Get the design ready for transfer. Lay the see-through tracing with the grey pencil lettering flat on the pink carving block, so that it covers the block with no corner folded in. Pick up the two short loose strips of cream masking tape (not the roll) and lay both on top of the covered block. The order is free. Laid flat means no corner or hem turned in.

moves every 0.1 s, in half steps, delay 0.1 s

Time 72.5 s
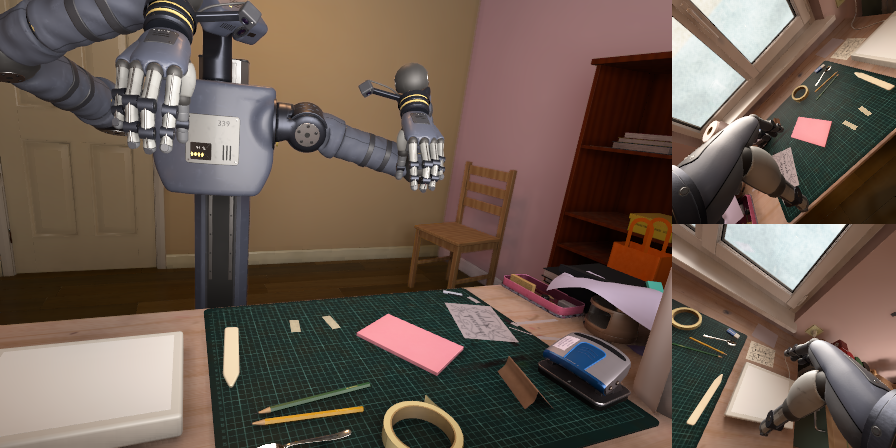C515 R450506380500600500515500401096t515488623i521606624m504606625r487607622l472604602e370482419 L540523451500600500485500599096t515512623i521394624m504394625r487393622l472396602e561526532

hold
L511510495
L528526489500502500500
L544540481500504500500
L557552475500506500500
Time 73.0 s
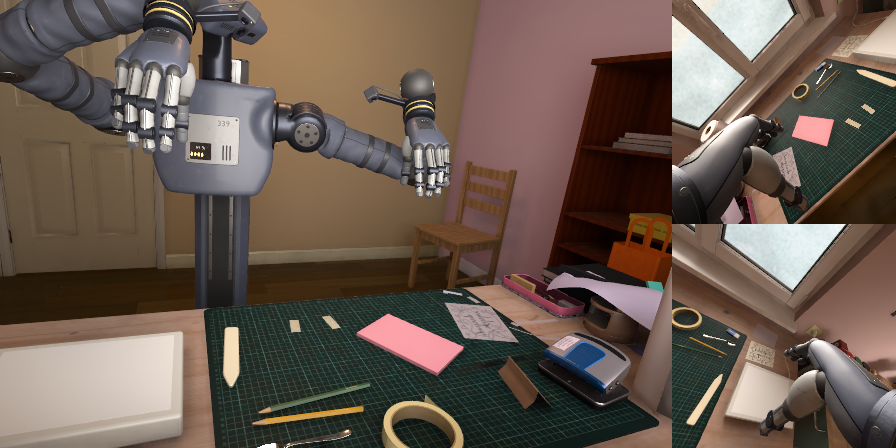C515 R450506380500600500515500401096t515488623i521606624m504606625r487607622l472604602e370482419 L545528448500600500486500599096t515512623i521394624m504394625r487393622l472396602e559529533

L563560474500506500500
L565566473497506499500
L567570472497506499500
L567572472499508498500
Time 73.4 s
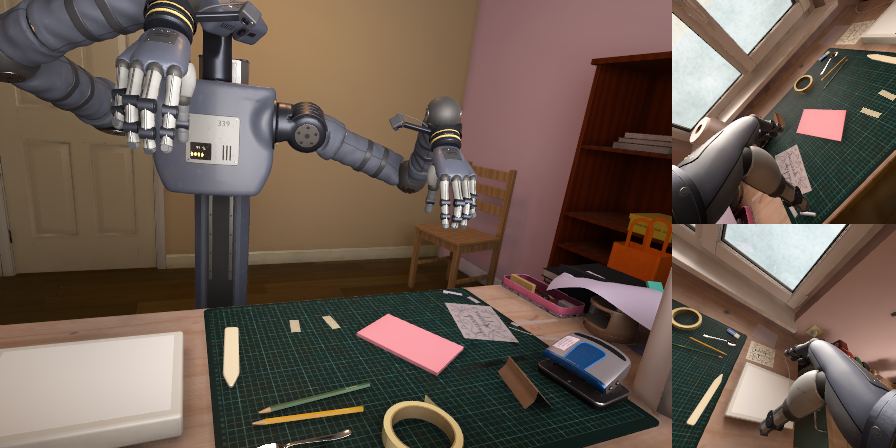C515 R450506380500600500515500401096t515488623i521606624m504606625r487607622l472604602e370482419 L560542442499600500491500600096t515512623i521394624m504394625r487393622l472396602e557534535

L565574473499508498500e499502503
L560574473497506499500
L557576475497506499500
L551576477499506498500
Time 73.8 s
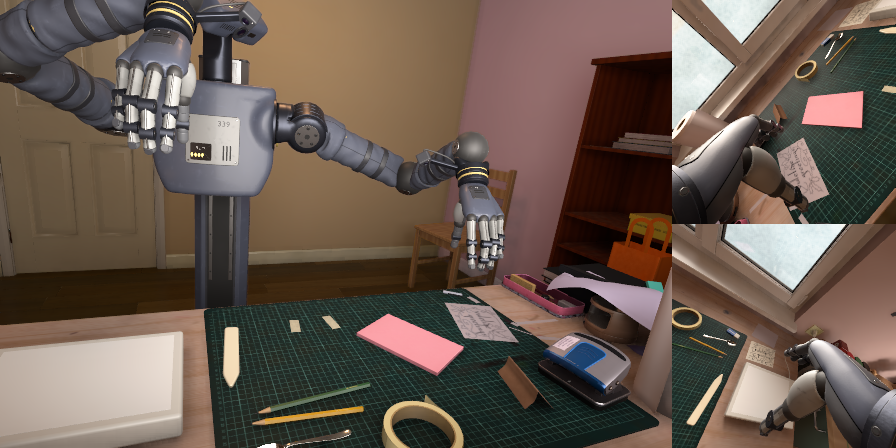C515 R450506380500600500515500401096t515488623i521606624m504606625r487607622l472604602e370482419 L573559437500600499497501600096t515512623i521394624m504394625r487393622l472396602e557535534

L544574481499504498500
L532568484498504501500
L522560490
L513550494
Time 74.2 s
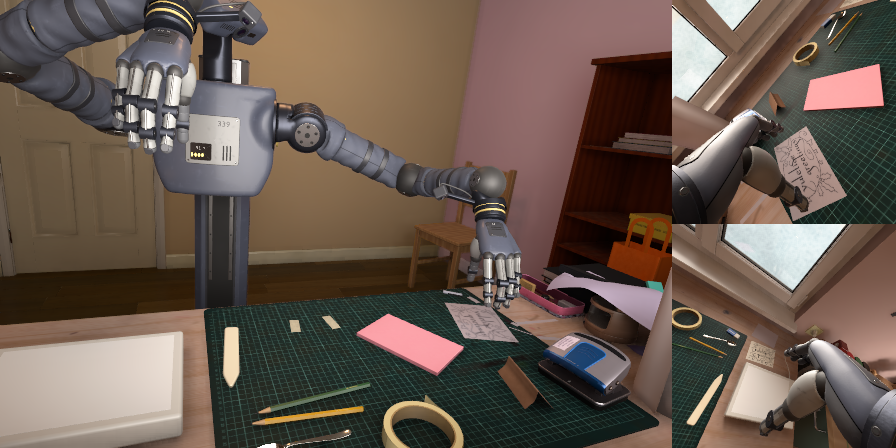C515 R450506380500600500515500401096t515488623i521606624m504606625r487607622l472604602e370482419 L581575433499600499500501600096t515512623i521394624m504394625r487393622l472396602e557536532

L505534497499500498500
hold
hold
hold
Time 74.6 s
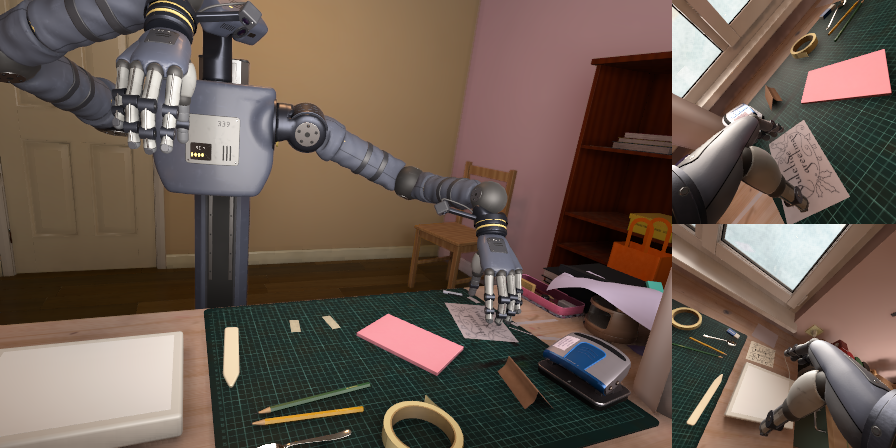C515 R450506380500600500515500401096t515488623i521606624m504606625r487607622l472604602e370482419 L582579433500600499500501600096t515512623i521394624m504394625r487393622l472396602e557537531

hold
L501516502
L501532502
L501530502
L503520501
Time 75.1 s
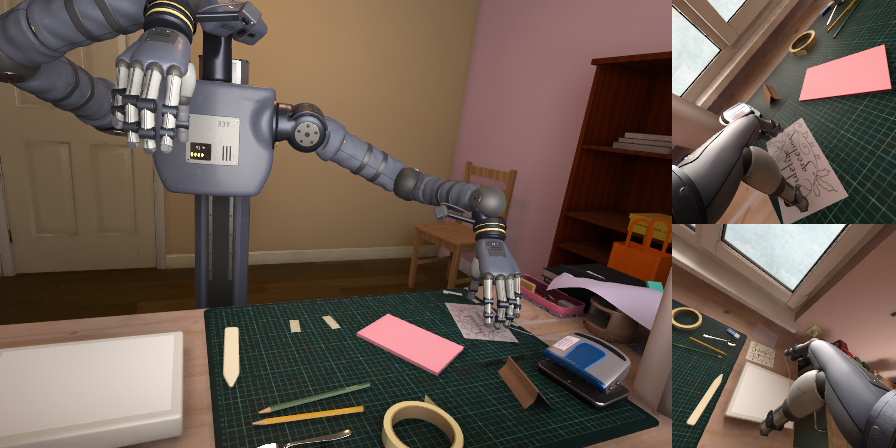C515 R450506380500600500515500401096t515488623i521606624m504606625r487607622l472604602e370482419 L582583433500600499500501600096t515512623i521394624m504394625r487393622l472396602e556539531

L500510500
Le501494502
hold
hold
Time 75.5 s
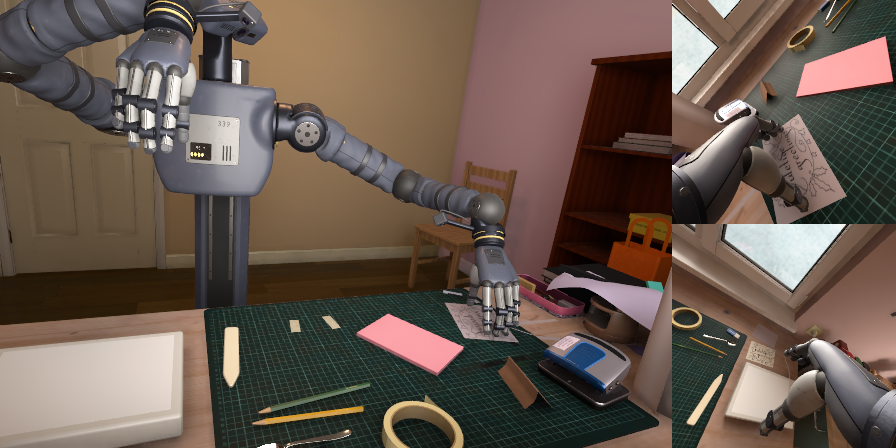C515 R450506380500600500515500401096t515488623i521606624m504606625r487607622l472604602e370482419 L582585433500600499500501600096t515512623i521394624m504394625r487393622l472396602e556539532

L500502500
L500504500
L500502500
hold
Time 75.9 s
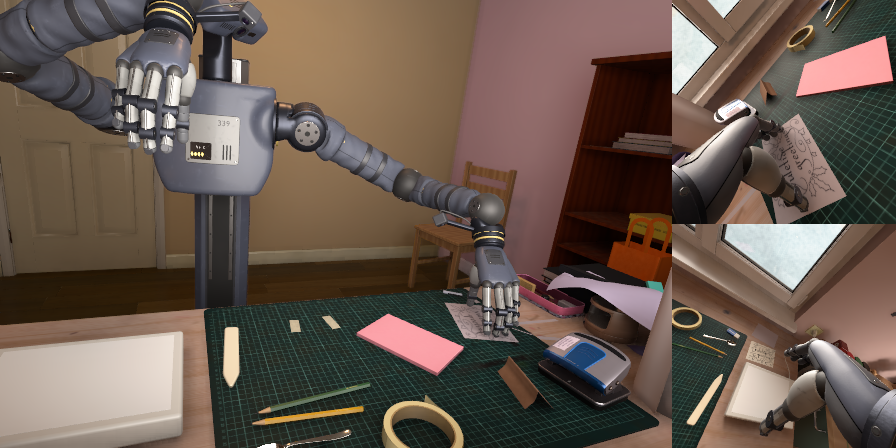C515 R450506380500600500515500401096t515488623i521606624m504606625r487607622l472604602e370482419 L582586433500600499500501600096t515512623i521394624m504394625r487393622l472396602e556539531

hold
L500502500
L500504500
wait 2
R500500500 Lt500492501i500508501m500509500r500508500l500506503
Lt500489501i500512501m500512500r500512500l500509505
Lt500487501i500513500m500513500r500512500
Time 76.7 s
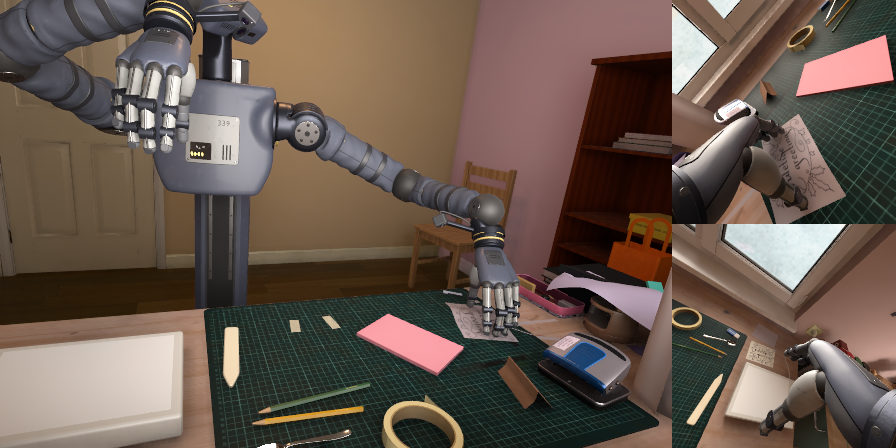C515 R450506380500600500515500401096t515488623i521606624m504606625r487607622l472604602e370482419 L582586433500600499500501600091t515507624i521403626m504400625r488401622l472401605e556539531

Lt500486501i500511500m500513501r500512500l501506503
Lt500496500i500501500m500501500r500506500l501506502
Lt500491500i500503500m500503500r500506500l500507502
Lt501487500i500505500m500504500r500504500l500505501
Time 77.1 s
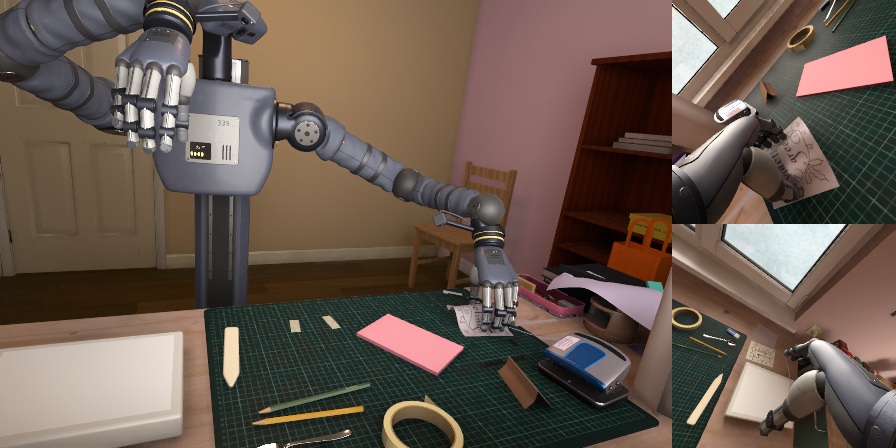C515 R450506380500600500515500401096t515488623i521606624m504606625r487607622l472604602e370482419 L582586433500600499500501600074t515498624i521411625m504408625r488412622l473412610e556539531

Lm500504500
Lt501489500i500506500m500505500r500504500l499501499
Lt501490500i500506500m500505500r500505500l499502499
Lt500493500m500505500r500505500l499502498
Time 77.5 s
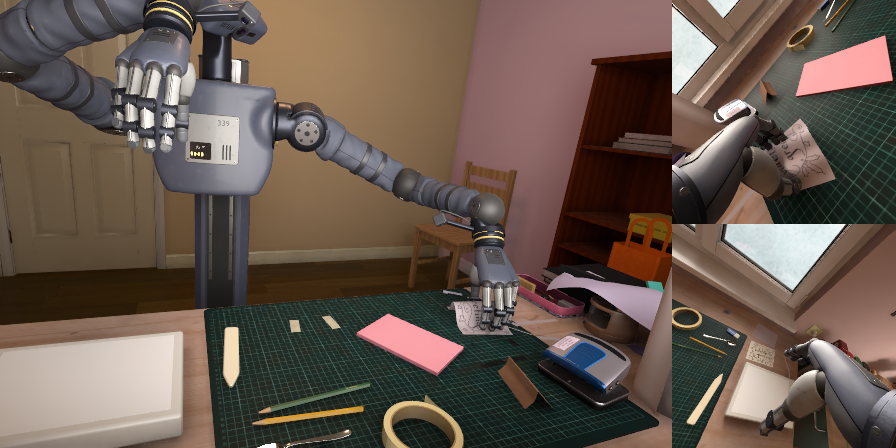C515 R450506380500600500515500401096t515488623i521606624m504606625r487607622l472604602e370482419 L582585433500600499500501600057t515488624i521419625m504414625r488417622l473418611e556539531

Lt500495500m500504500r500505500l500503498
Lt500497500i500502500m500504500r500505500l500503499
Lt500498500r500504500
Lr500503500l500502500
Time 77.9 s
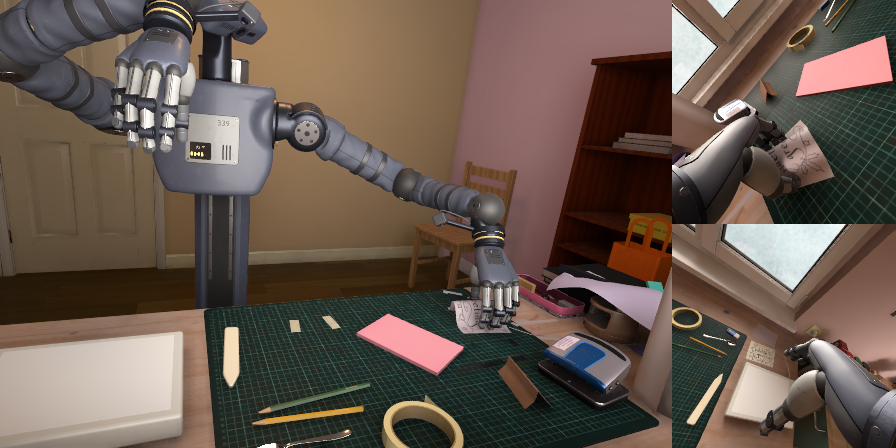C515 R450506380500600500515500401096t515488623i521606624m504606625r487607622l472604602e370482419 L582585433500600499500501600052t515486624i521422625m504419625r488424622l473422609e556539531

Lr500502500l500502500
Lm500501500
Lt500498500r500501500
hold
Lm500501500
hold
Lt500499500
hold
Lr500501500
hold
L500504500r499500500
L500502500i500499500r500497500l500498500
L500496500m500501500r500495500l500495500
L500492500r500495500l500495500
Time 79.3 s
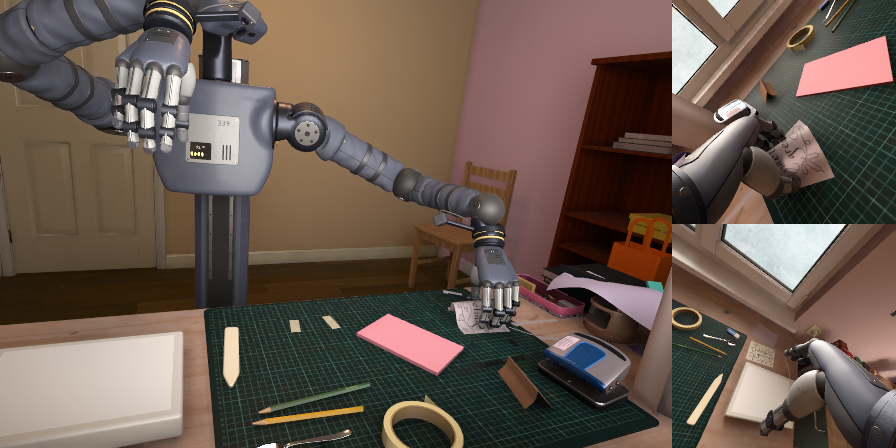C515 R450506380500600500515500401096t515488623i521606624m504606625r487607622l472604602e370482419 L582585433500600499500501600051t515486624i521421625m504420625r487424622l473421609e556539531

L500484500
L500480500
L500476500
L500472500
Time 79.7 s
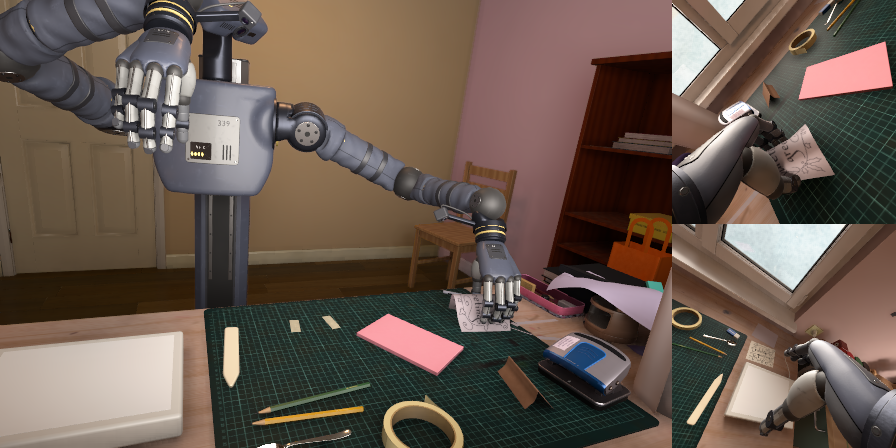C515 R450506380500600500515500401096t515488623i521606624m504606625r487607622l472604602e370482419 L582581433500600499500501600050t515486624i521421625m504420625r487421622l473419609e557537532

L500470500
L498468501
L498474501
hold
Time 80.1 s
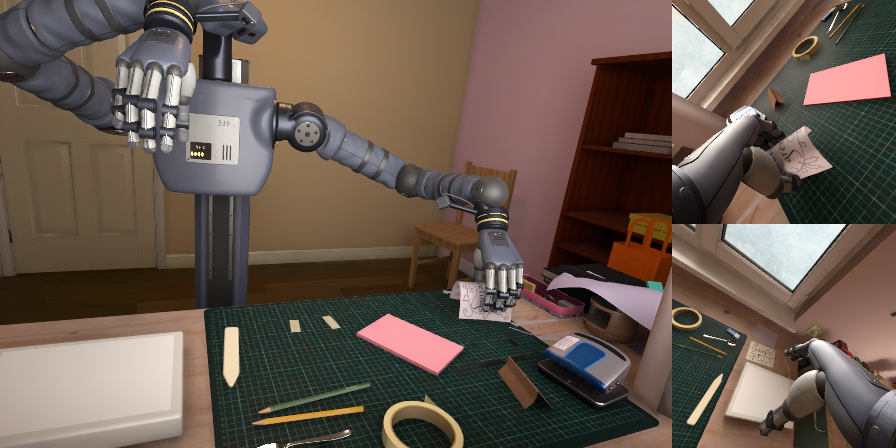C515 R450506380500600500515500401096t515488623i521606624m504606625r487607622l472604602e370482419 L582575433500600499500501600050t515486624i521421625m504420625r487421622l473418609e557535532

hold
hold
L481490489500484500500
L461480479500470500500
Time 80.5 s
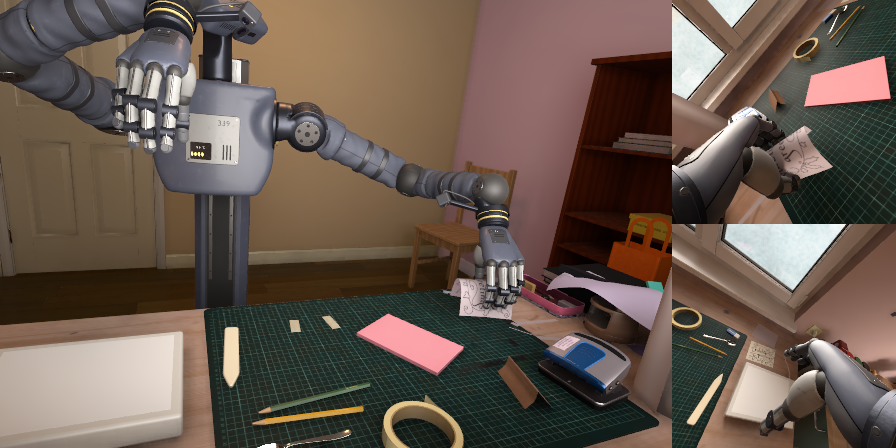C515 R450506380500600500515500401096t515488623i521606624m504606625r487607622l472604602e370482419 L581574432500600499495501600050t515486624i521421625m504420625r487421622l473418609e557535532

L449480472500466500500
L445486469500464500500
L444492467500462500500
L442496468500462500500
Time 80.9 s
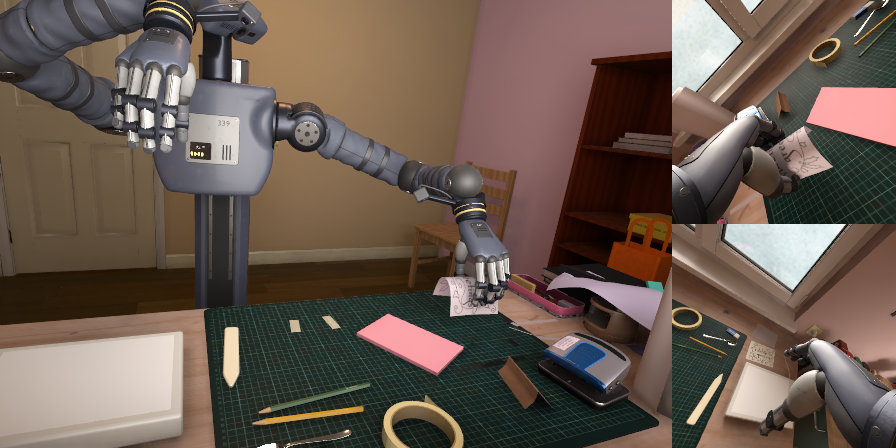C515 R450506380500600500515500401096t515488623i521606624m504606625r487607622l472604602e370482419 L569571426501600500469501595050t515486624i521421625m504420625r487421622l473418609e559532529

L442498468498462501500
L445502469499462503500
L444504467501462502500
L444506467500462500500
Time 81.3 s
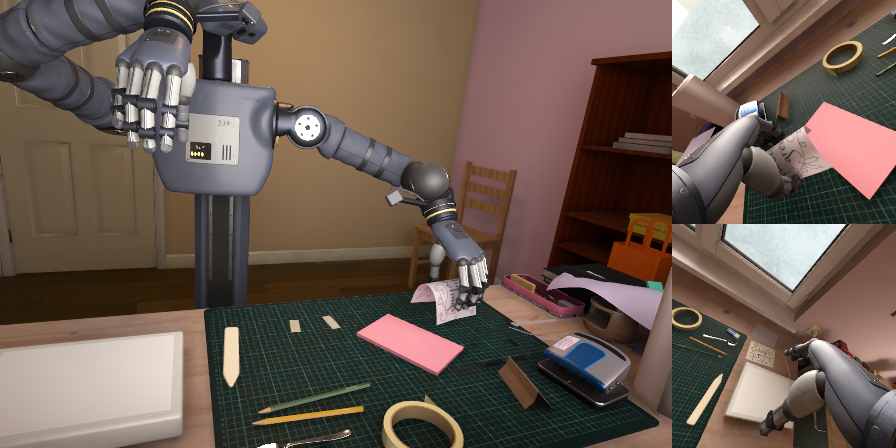C515 R450506380500600500515500401096t515488623i521606624m504606625r487607622l472604602e370482419 L557571419500600500443500582050t515486624i521421625m504420625r487421622l473418609e559535518

L444510467500462500500
L445514469500464500500
L448520470500474500500
L455528475500486500500
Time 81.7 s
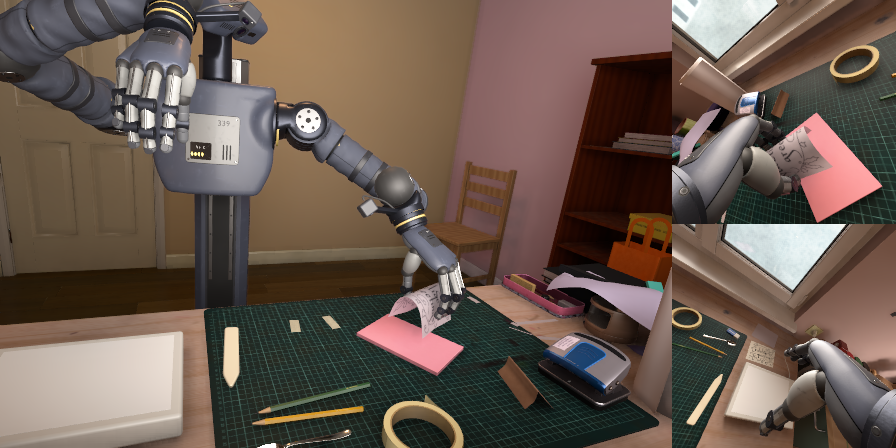C515 R450506380500600500515500401096t515488623i521606624m504606625r487607622l472604602e370482419 L545574412501600499424501565050t515486624i521421625m504420625r487421622l473418609e551548502

L471530485
L486528494t500504500i500496500m500496500r500495500l500496500
L495520498t500512500i500487500m500488500r500487500l500488498
Lt500520500i500480500m500480500r500484500l500483495
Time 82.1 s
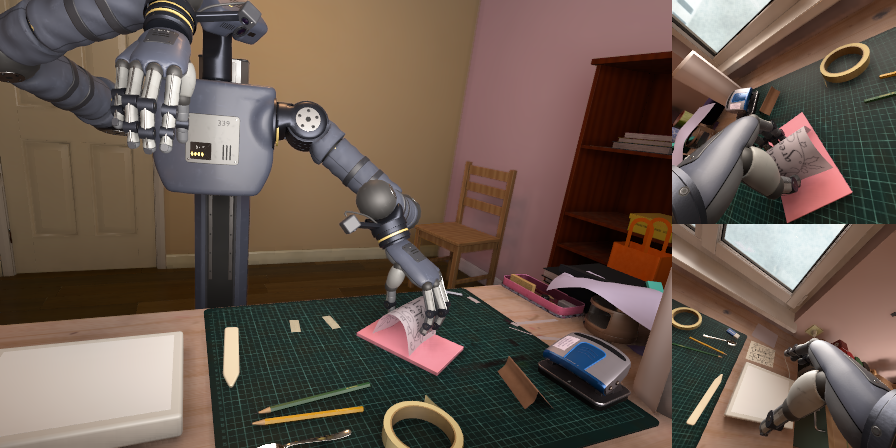C515 R450506380500600500515500401096t515488623i521606624m504606625r487607622l472604602e370482419 L541580410501600500422501563060t515491625i521416626m504415625r487415622l472413609e548552499

L500502500t500520499i500479499m500479500r500479500l499483493
Lt500514498m500486500
hold
hold
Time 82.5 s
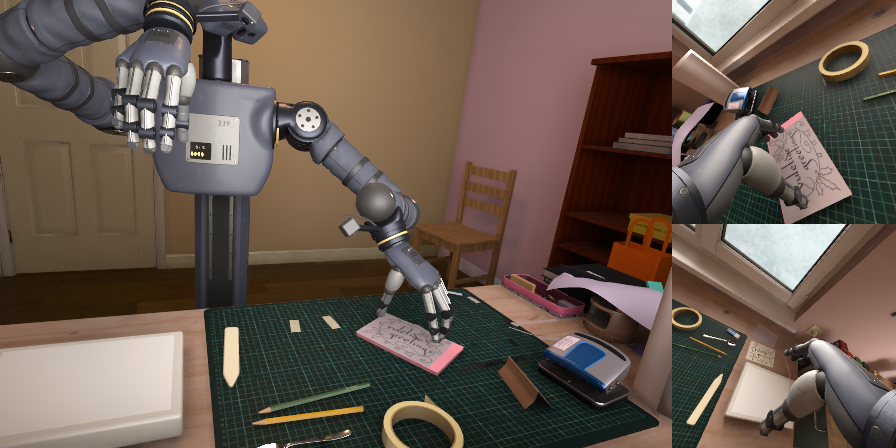C515 R450506380500600500515500401096t515488623i521606624m504606625r487607622l472604602e370482419 L541580410501600500423501563096t515511623i521395624m504395626r487394622l471396602e548552500

hold
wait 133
R516514510502498499500 L502484495500514500500
R535530521503494496500 L506470488500530500500
R550546529502492495500 L513468480500536500500
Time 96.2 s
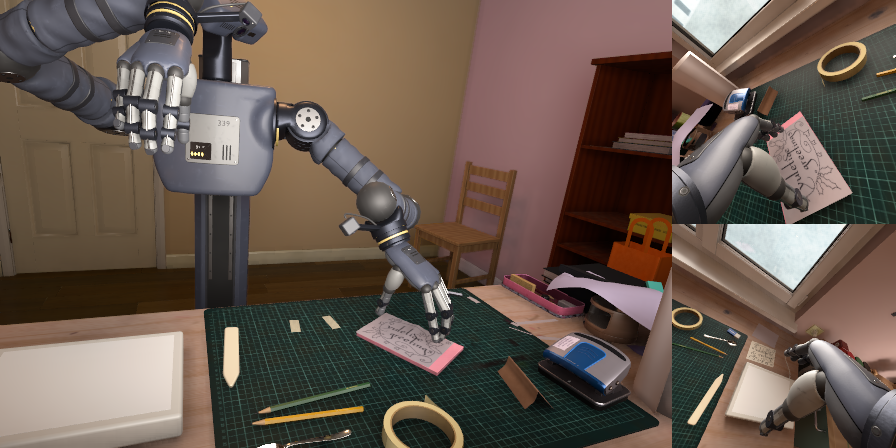C515 R452508382500600501516501401096t515488623i521606624m504606625r487607622l472604602e372483419 L541578409501600500428501569096t515512623i521395624m504394626r487394622l471396602e550550500

R555558531502490495500 L516476477500538500500
R560568533505490496500 L517482472498538501500
R561572535506490495500 L517486467498536501500
R562574537505490493500 L519492466500536500500
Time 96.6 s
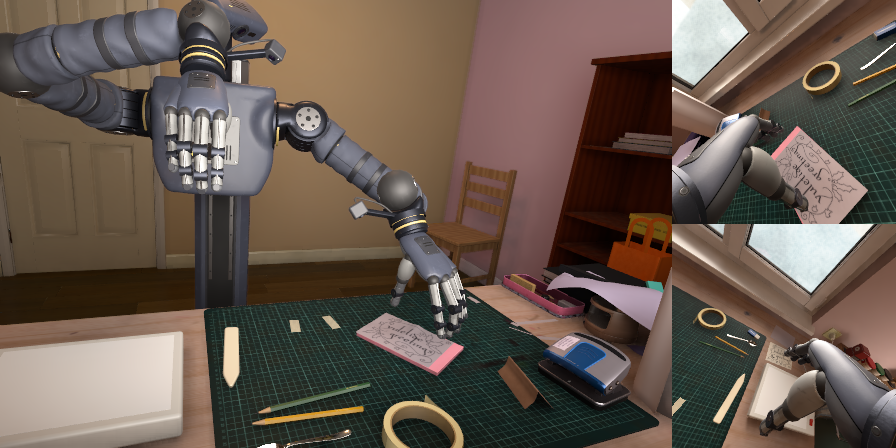C515 R465521389504600504524503403096t515488623i521606624m504606625r487607622l472604602e379491417 L544573403500600499450501587096t515512623i521395624m504394626r487394622l471396602e553545500

R562576537504490494500 L519496466500536500500
R559576536504488494500 L519498466498536501500
R559574536504488494500 L519502466498538501500
R559574534504490494500 L519504466499538498500
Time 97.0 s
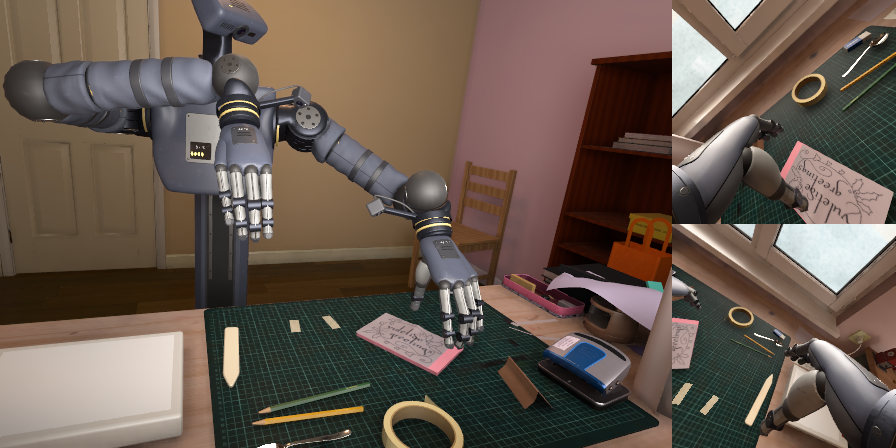C515 R479538397508599508532505405096t515488623i521606624m504606625r487607622l472604602e387500418 L549572396500600499476501597096t515512623i521395624m504394626r487394622l471396602e553543496

R559576534505490493500 L519508466499536498500
R559578534505488493500 L520510468498536501500
R559578534503490492500 L518512469498536501500
R559576534503490492500 L518516469499536498500
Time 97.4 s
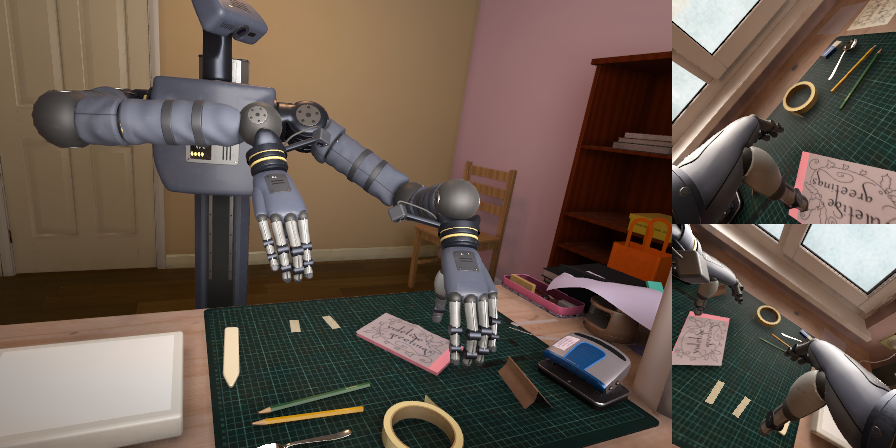C515 R492555405512599512540507409096t515488623i521606624m504606625r487607622l472604602e396510420 L553574388499600499504501600096t515512623i521395624m504394626r487394622l471396602e551542489

R557576535504490494500 L517520470499538498500
R552572530503492496500 L514524473500538500500
R546566527503494496500 L514528478500536500500
R536556520 L511532481499530498500
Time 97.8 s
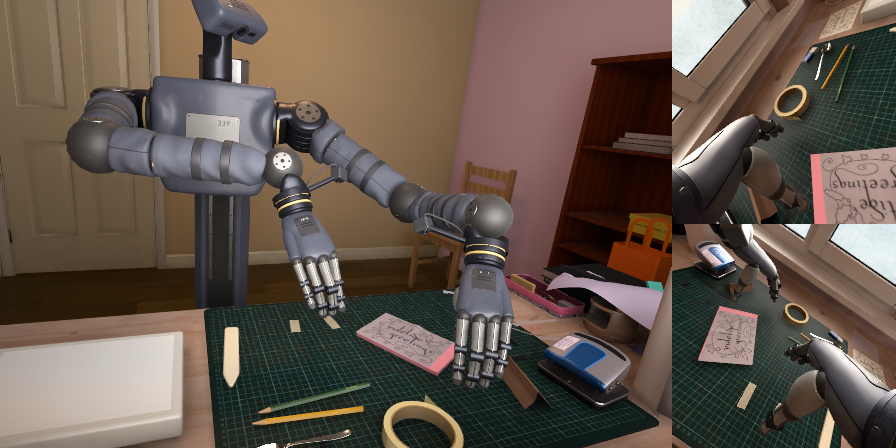C515 R505571412514598515546507412096t515488623i521606624m504606625r487607622l472604602e405519425 L556579382499600499532501595096t515512623i521395624m504394626r487394622l471396602e547541478

R526546516 L508534485499522498500
R513526509 L505530491499512498500
L501524497
hold
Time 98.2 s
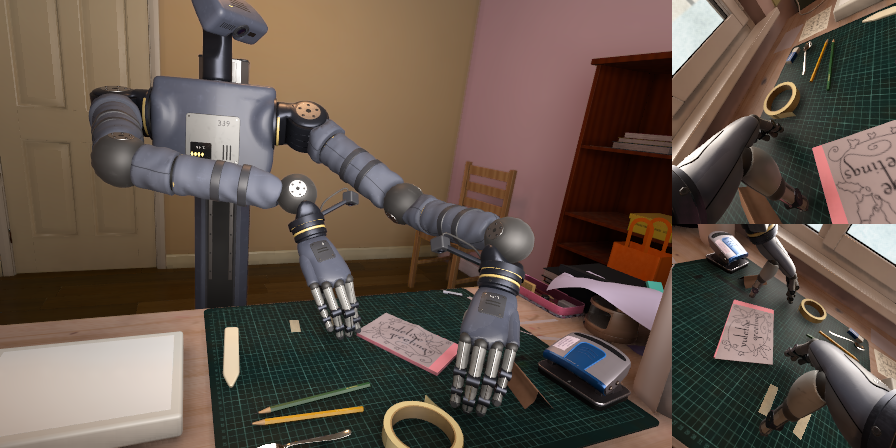C515 R509580415515598516547507412096t515488623i521606624m504606625r487607622l472604602e409522427 L558586379499600499544502590096t515512623i521395624m504394625r487394622l471396602e543541473

L501510502m500499500
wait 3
Lm499499500
R501502497
Lm499498500
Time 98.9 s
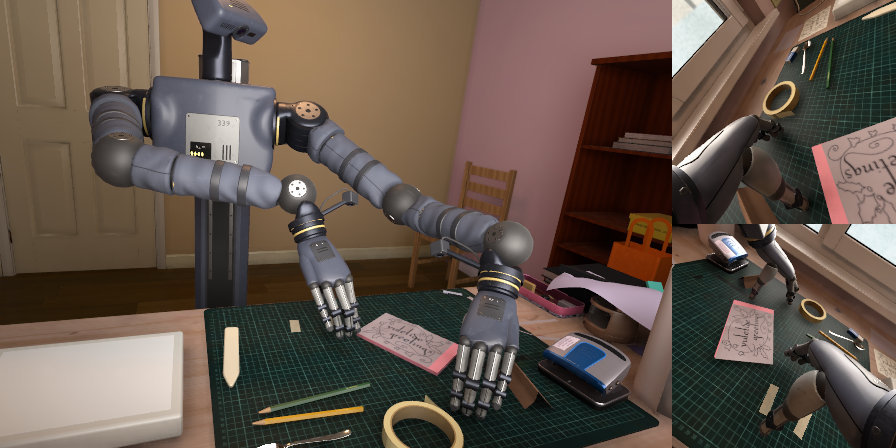C515 R509579415515598516547507412096t515488623i521606624m504606625r487607622l472604602e409522427 L558586379499600498544503590096t515512623i521395624m504394625r487394622l471396602e543541473

L501508502
Lm499498501
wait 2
Lt500500499
hold
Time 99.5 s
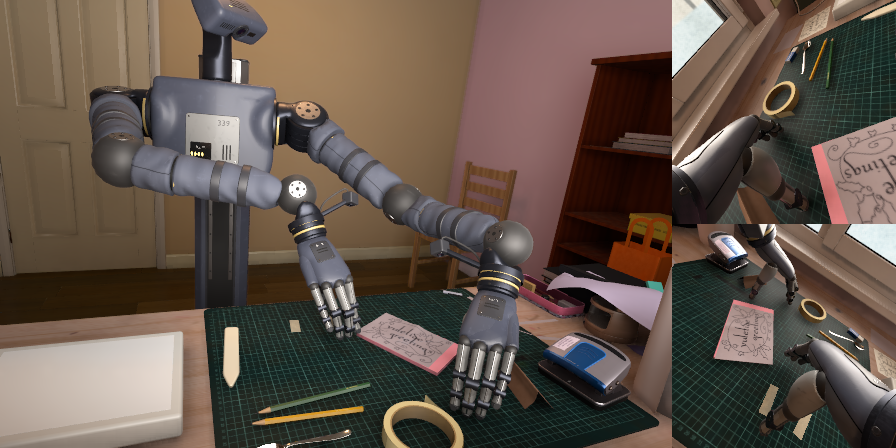C515 R509580415515598516547507412096t515488623i521606624m504606625r487607622l472604602e409523427 L558586379499600497544503590096t515512623i521395624m504394626r487394622l471396602e543541473

Lt501499500
Lt501498501
Ri499500500m500495500r500499500 Lt500499501
Ri497500500m500471496r500482501l500495503 Lt500499501
Ri496500500m501447477r501452490l503467506 Lm499498500
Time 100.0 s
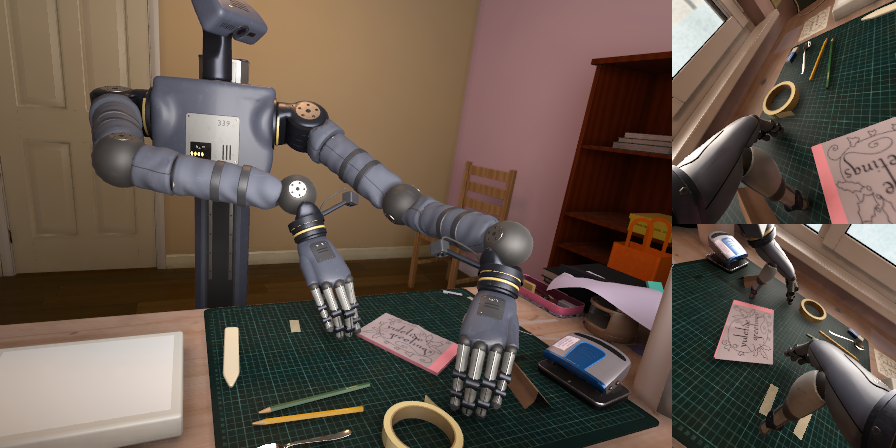C515 R509580415515598516547507412096t515488623i520606624m504602625r487605622l472604602e409523427 L558586379499600497544503590096t515512623i521395624m504394626r487394622l471396602e543541473

Ri495500500m502449460r502439461l507440489 Lt500501500
Rm502471457r502459450l507445459
Rm501491473r501485463l502473455
Rm500499490r501498482l501496474
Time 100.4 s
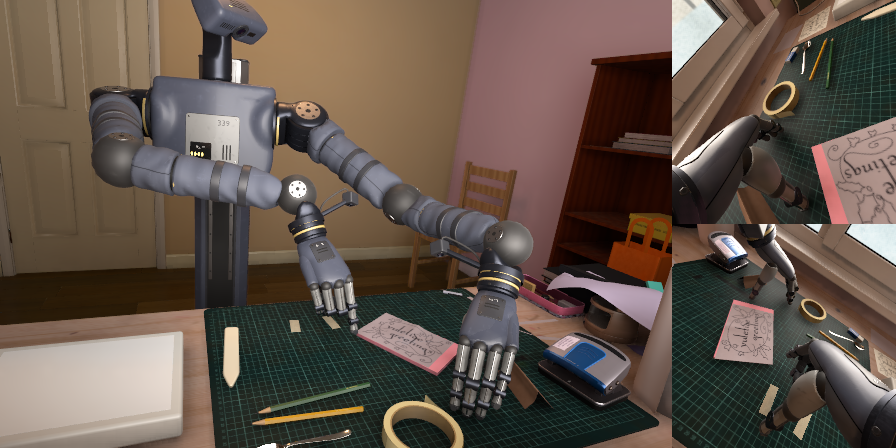C515 R509580415515598516547507412072t515488623i515605624m506544581r489541578l479538578e409523427 L558586379499600498544503590096t515512623i521395624m504393625r487394622l471396602e543541473

Rm500499497l500501491 Lt500500499m500499499
Rr500500496l500500496
Rr500500498l500501497
hold
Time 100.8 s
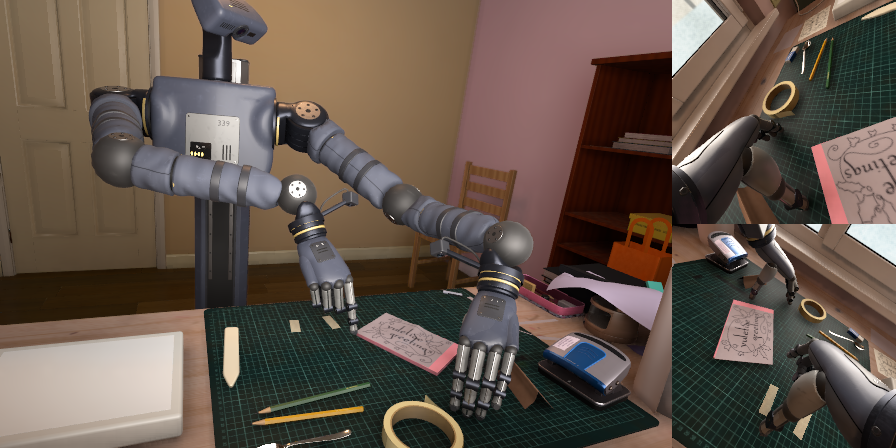C515 R509580415515598516547507412072t515488623i515605624m506543575r490540567l478539561e409522427 L558586379499600498544502590096t515512622i521395624m504393624r487394622l471396602e543541473

Rl501500499 Lt500498501m500500501
Lt500497501m500501501
Lt500496501
Lt500495501m500501501
Lt501494502
Lt501496501
R499504498 Lt500498500m500502501
R499520498e495522504
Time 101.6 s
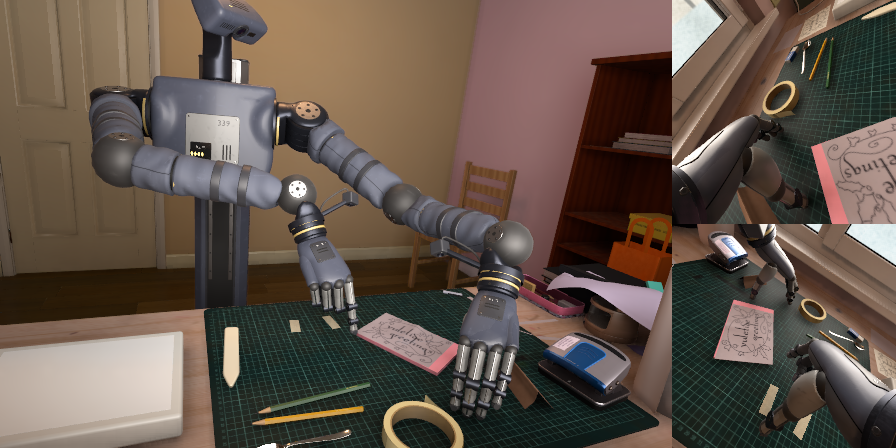C515 R509580415515598516547507412072t515488623i515605624m506543575r490540566l479539559e409523427 L558586379499600498544502590096t515509623i521395624m504392625r487394622l471396602e543541473

R496536497e495542509 Lt500498500
R496538497e495536509 Lm500502501
R499528498
R499516498 Lm500502501
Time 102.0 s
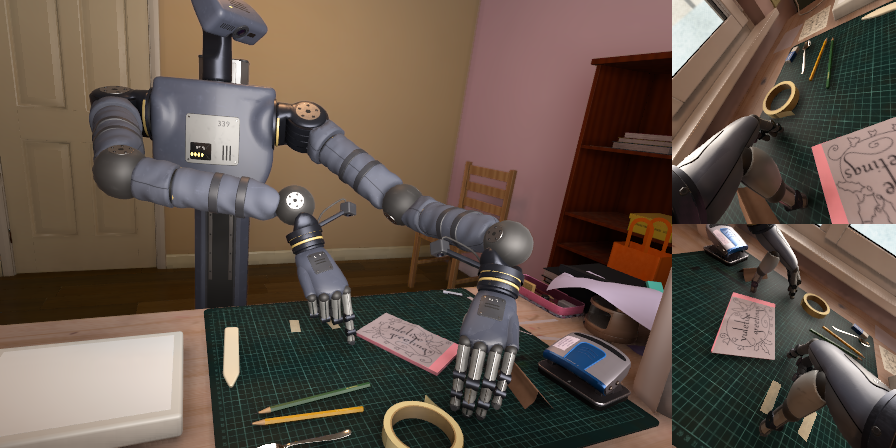C515 R509585414516598516547507412071t515488623i515605624m506543575r490540566l479539559e409529429 L558586379499600498544502590096t515509623i521395624m504393625r487394622l471396602e543541473

R499514498
Ri501500500 Lm501503500
hold
Lt501499500
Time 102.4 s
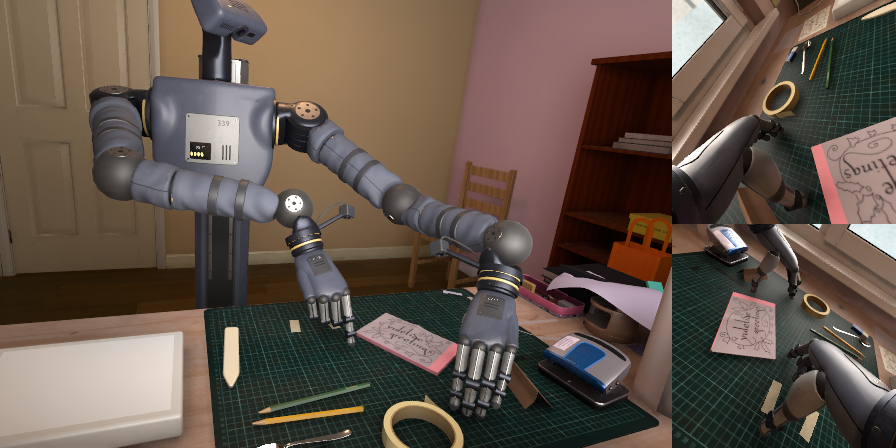C515 R509586414516598514547505412072t515488623i515605624m506543575r490540566l479539559e408529429 L558586379500600498544502590096t515509623i521395624m504393625r487394622l471396602e543541473

R499512498504498503500
Lm501503501
hold
R488512526 Lt502499501
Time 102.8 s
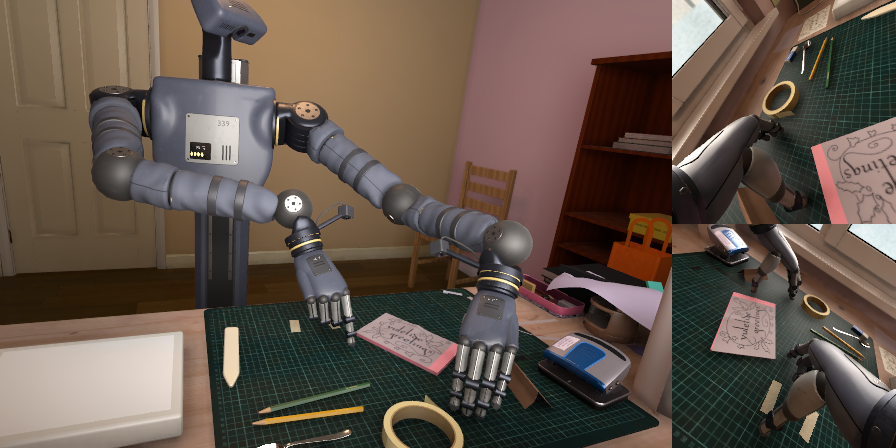C515 R509586414516598514548504412072t515488623i515606623m506543575r490540566l479539559e408529429 L558586379500600498544502590096t515509623i521395624m504393625r487394622l471396602e543541473

R458514583e464522491
R435512627i500495502e452550497
R425508643i500489504e457552503
R434498630i500485505e475532503 Lt500499500
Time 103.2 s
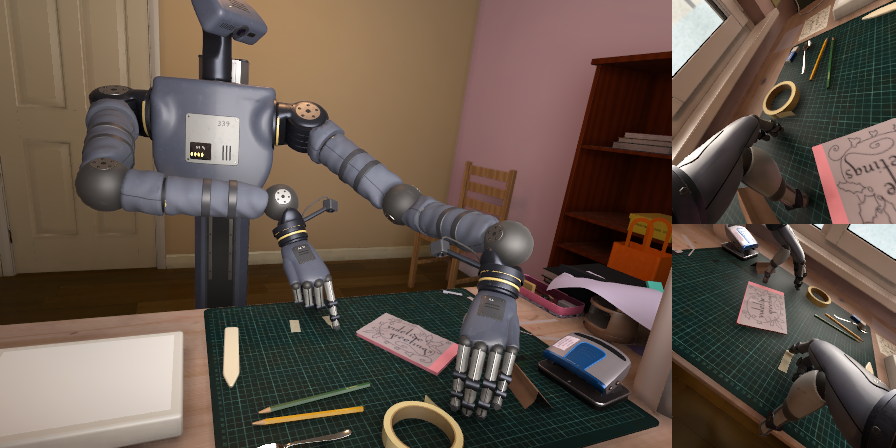C515 R497587437517598514547504412077t515488623i516617619m506543575r490540566l479539559e399537428 L558586379499600498544502590096t516509623i521395624m505394625r487394622l471396602e543541473

R461472576i499481507e493502499
R487456524i499487504 Lm500503500
R499468503i499499501
Ri500506499
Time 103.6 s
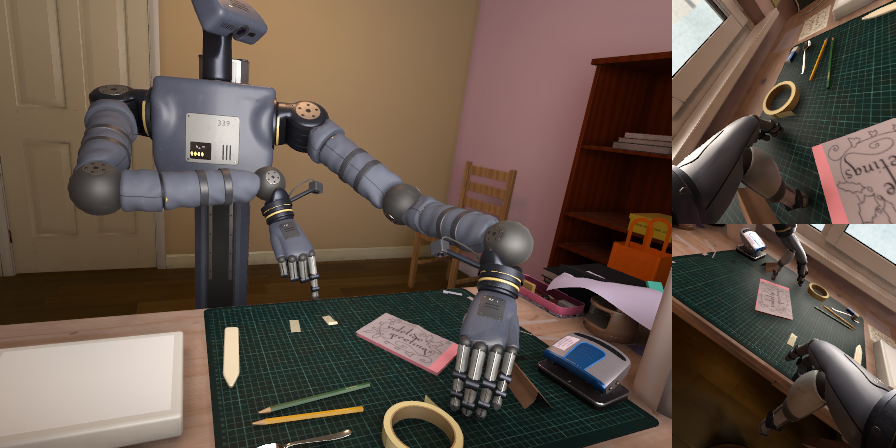C515 R492580446516598515548506412068t515488623i515598626m506543575r490540566l479539559e398536427 L558586379499600498544502590096t516509623i521395624m504394625r487394622l471396602e543541473

R502498499i500507498 Lm499503501
hold
hold
hold
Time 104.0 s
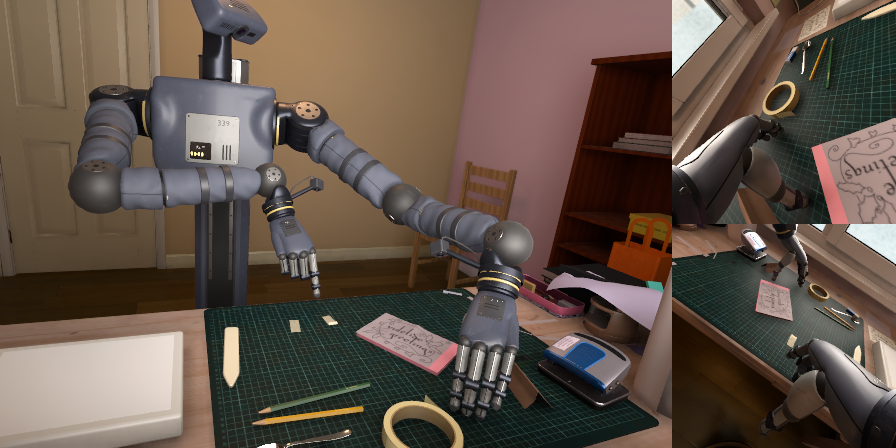C515 R492580446515598516548507412071t515488623i515605624m506543575r490540566l479539559e399535427 L558586379499600498545502590096t516509623i521395624m504394625r487394622l471396602e543541473

Lm500502501
hold
Lt500499500
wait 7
Lt499499501
hold
hold
hold
hold
hold
hold
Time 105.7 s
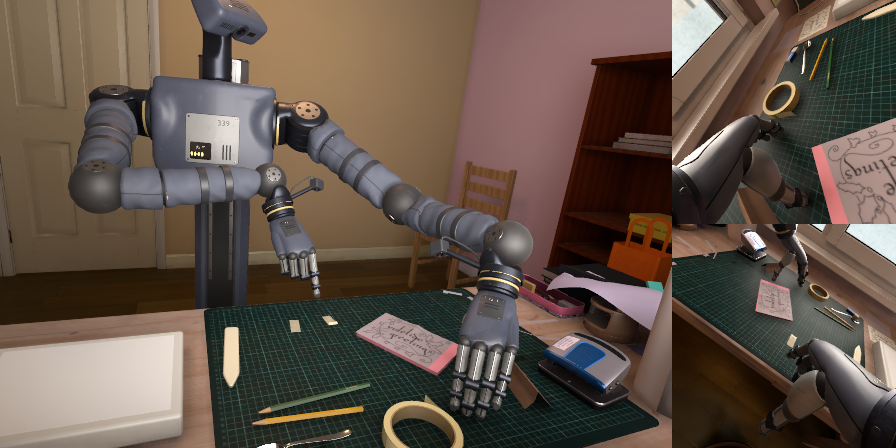C515 R492580446515598516548507412071t515488623i515605624m506543575r490540566l479539559e399535427 L558586379499600498544502590096t515509623i521395624m504394625r487394622l471396602e543541473

hold
hold
hold
Lm499501501
hold
Lm499501500
hold
Lt500499500
Lm500501500
hold
hold
hold
hold
hold
Lm500502501
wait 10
Lt501500500
hold
hold
Lm499502501
hold
hold
hold
hold
Lt500499500
hold
hold
hold
hold
hold
R501490479499506503500 Lm500501501
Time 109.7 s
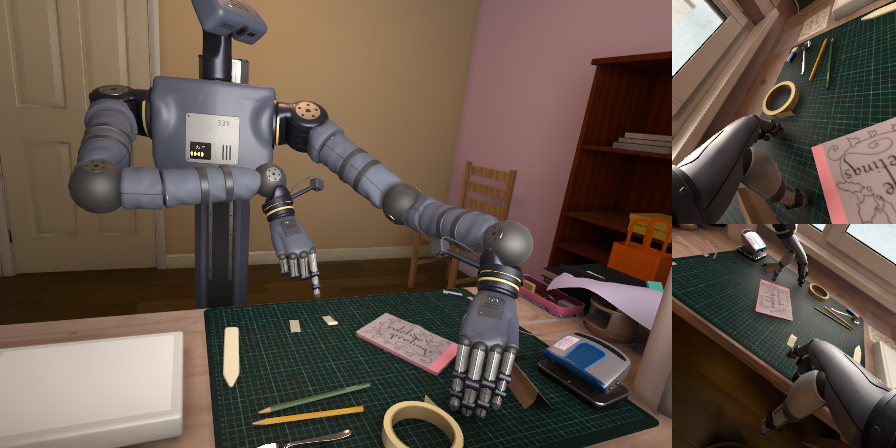C515 R492580446515598516548507412071t515488623i515605624m506543575r490540566l479539559e399535427 L558586379499600498545502589096t516508623i521395624m504394625r487394622l471396602e543541473

R501480457497512508500
R501482437496516511500
R501490424495518513500
R501496415496520515500 Lm500501500
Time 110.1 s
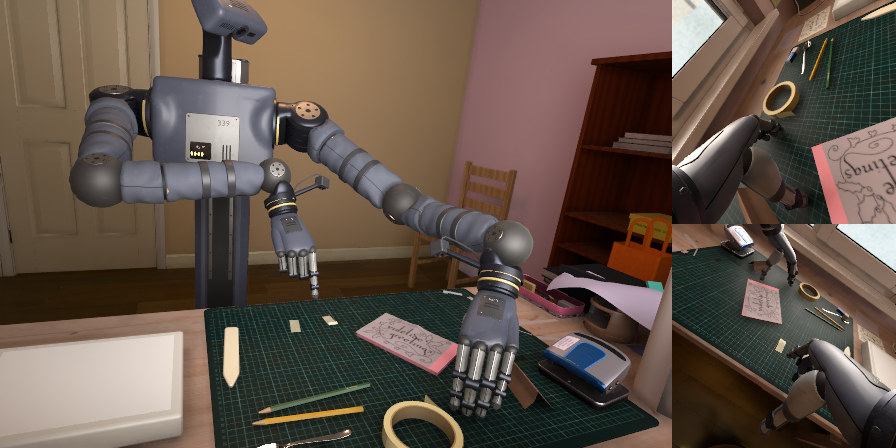C515 R492577436511599512539507408071t515488623i515605624m506543575r490540566l479539559e401530426 L558586379499600497544503590096t516508623i521395624m504394626r487394622l471396602e543541473

R503498410496522515500e519482502
R503502414495520513500e520490506
R501508424494516512500
R501516437495512509500
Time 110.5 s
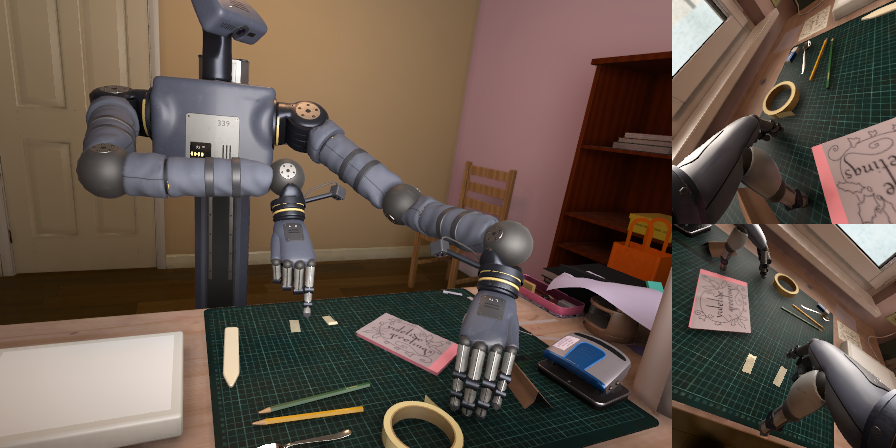C515 R492577417501600509524508403071t515488623i515605624m506543575r490540566l479539559e405527426 L558586379499600498544502590096t516509623i521395624m504394625r487394622l471396602e543541473

R500520453
R499514476498502501500
R500506491
hold
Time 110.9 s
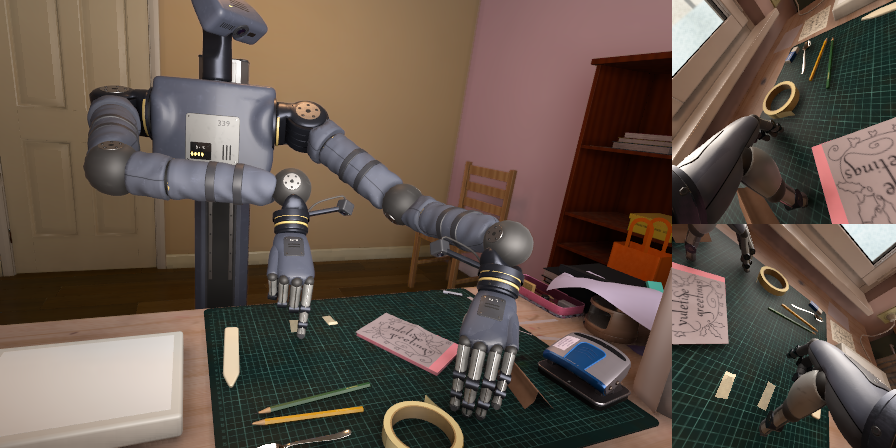C515 R492580409498600507519507402071t515488623i515605624m506543575r490540566l479539559e406526427 L558586379499600498544502590096t516509623i521395624m504394625r487394622l471396602e543541473

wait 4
Lt499498501
hold
hold
Lt499499500m499502500
hold
hold
hold
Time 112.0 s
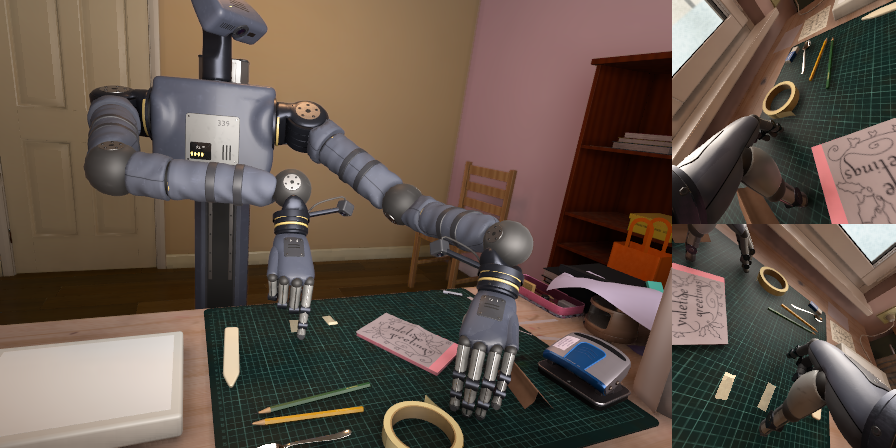C515 R492580409499600507519507402071t515488623i515605624m506543575r490540566l479539559e406526427 L558586379499600498544502590096t515508623i521395624m504394625r487394622l471396602e543541473

R500504500
R500520500500502500500
R500536500
R502536499
R501528497
